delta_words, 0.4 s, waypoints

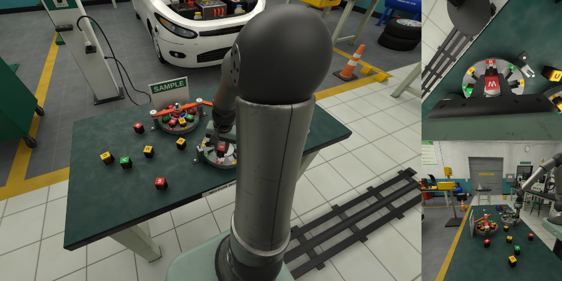R 41 570 451, 0 100 0, -96 0 29, 29. Camera 671, 0 76 66, 100 0 0

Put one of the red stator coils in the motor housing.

R right 1 down 14 tipaway 0 close 10
